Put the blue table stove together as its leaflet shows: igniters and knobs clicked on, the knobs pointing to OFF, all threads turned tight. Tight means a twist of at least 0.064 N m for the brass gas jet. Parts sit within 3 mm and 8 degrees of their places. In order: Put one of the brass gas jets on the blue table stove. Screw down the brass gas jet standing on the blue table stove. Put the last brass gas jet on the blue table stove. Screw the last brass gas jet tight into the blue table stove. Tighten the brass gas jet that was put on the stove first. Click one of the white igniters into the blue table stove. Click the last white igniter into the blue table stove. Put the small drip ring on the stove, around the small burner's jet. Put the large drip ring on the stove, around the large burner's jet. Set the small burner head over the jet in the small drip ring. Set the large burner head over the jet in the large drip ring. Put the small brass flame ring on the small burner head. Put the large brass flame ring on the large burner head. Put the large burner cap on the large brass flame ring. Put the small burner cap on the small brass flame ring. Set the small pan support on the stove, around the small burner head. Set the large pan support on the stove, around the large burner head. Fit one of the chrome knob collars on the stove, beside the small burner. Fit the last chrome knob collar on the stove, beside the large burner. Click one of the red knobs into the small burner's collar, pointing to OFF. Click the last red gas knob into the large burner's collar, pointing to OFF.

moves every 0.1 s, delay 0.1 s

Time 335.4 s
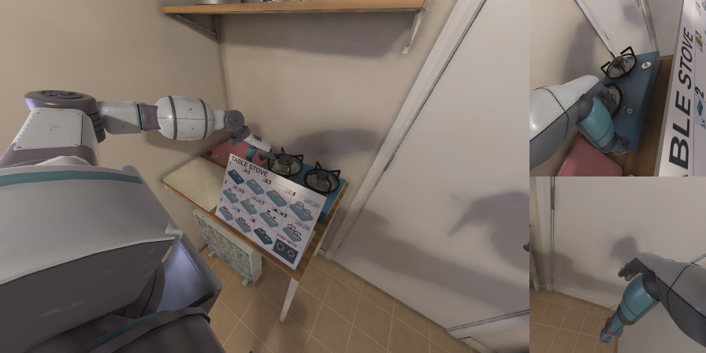C542 R661610291500600500570500571119t521486652i530630654m506630654e647555155 L491632416499600500402499480052t521491653i521393654m509446593e377546350 E545542

L471499518499481501500
L470499518499481501500
L470500517499482501500
L470501517499482501500
L470500518500481501500e489503489
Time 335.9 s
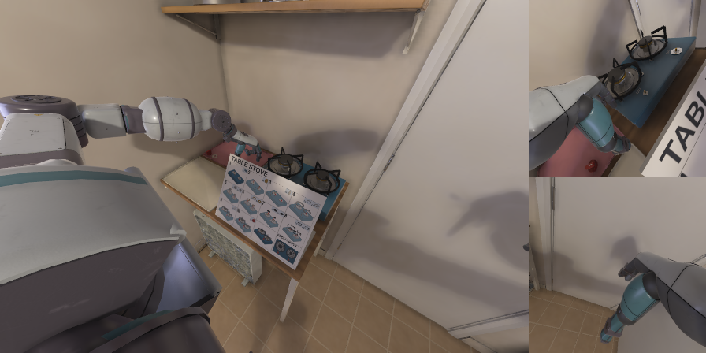C542 R661610291500600500570500571119t521486652i530630654m506630654e647555155 L477632424498600497413497452052t521491653i521393654m509446593e372546345 E545542

L470500519500481501500e490504490
L470502519499481501500e493502493
L472501520499481501500e494500494
L471505521499481502500e497500497
L471509521499481502500
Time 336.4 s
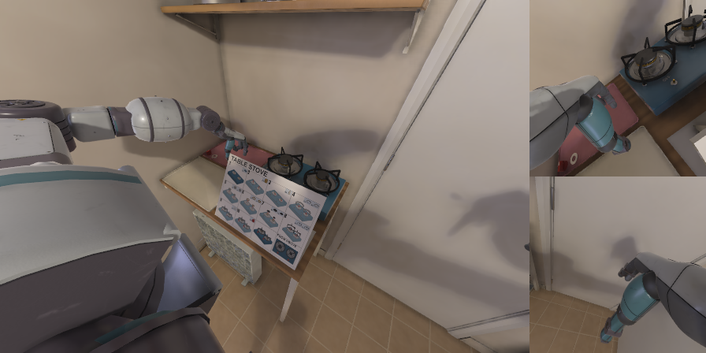C542 R661609292500600501570499571119t521486652i530630654m506630654e647555155 L462632434499600494433495426052t521491653i521393654m509446593e367547341 E545542

L473508523499481501500
L474508523499481501500
L473511524499482502500
L473512525499482502500
L473512526499481501500
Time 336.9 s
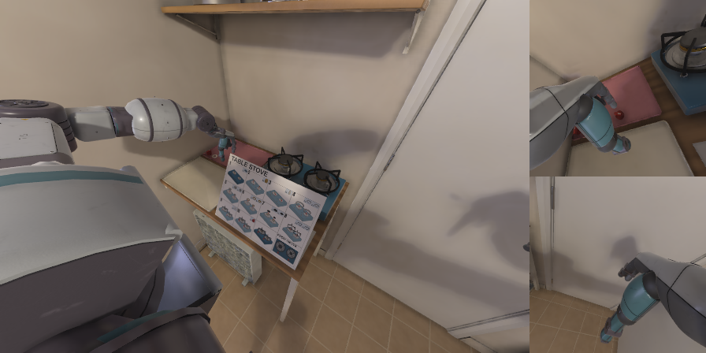C542 R661610291500600500570500571119t521486652i530630654m506630654e647555156 L447637446499599490464490407052t521491653i521393654m509446593e369547343 E545542

L474514527499481502500
L473515527499481502500
L473515528499481502500
L471516529499481502500
L471516530500482502500
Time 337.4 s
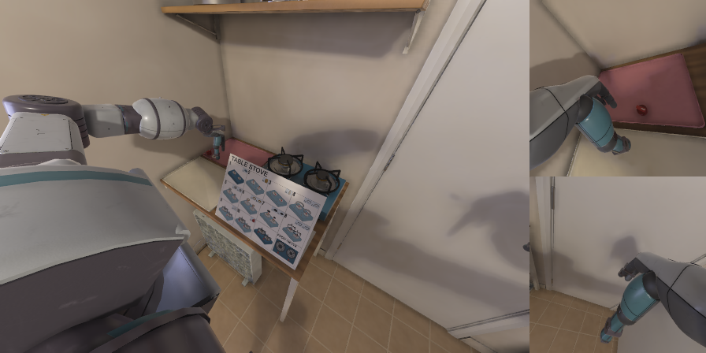C542 R661610291500600500570500571119t521486652i530630654m506630654e647555156 L434643459502599487494487401052t521491653i521393654m509446593e374547348 E545542

L471516529500483501500
L474515527500485501500
L479512522499488501500
L486508516500492501500
L492504509500496501500
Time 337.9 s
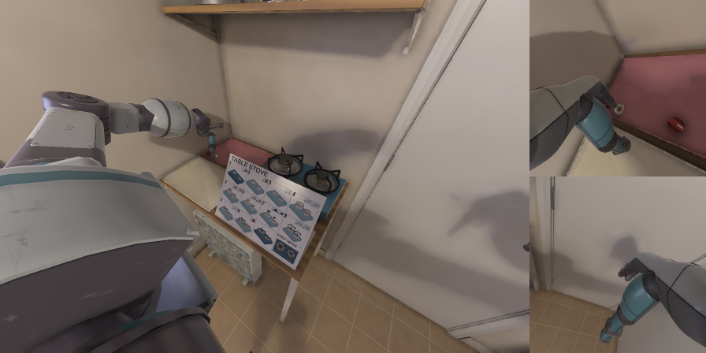C542 R661610291500600500570500571119t521486652i530630654m506630654e647555155 L420650473505599486523485404052t521491653i521393654m509446593e385548357 E545542

L497502503e505497504
hold
L501499500501500501500
hold
hold
